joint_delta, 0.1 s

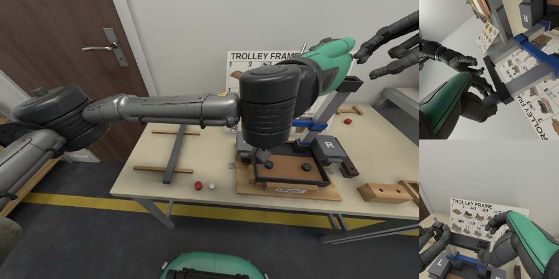R joints 123 91 -81 118 104 -58 43, 503 -275 1086, 15 57 -81, 99 -6 14, 44, tips 15 17 124, 24 76 125, 6 76 125, -10 40 66, -21 39 59. L joints 97 17 -77 123 10 -70 -12, 502 -140 1078, 100 0 -10, 0 100 -1, 18, tips 15 -31 125, 24 -64 125, 6 -64 125, -10 -43 56, -22 -42 51. Torso joints 158. Base. Head 5 35. Camera 190 8 1195, 66 7 -75, 9 -100 -2

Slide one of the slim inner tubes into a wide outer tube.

R500500500500500500500499t500500500i500499500m500500500r500500500l500500500 L496502497502495500501485t501485496i499508498m500507497r500500500l500500500 B500500500
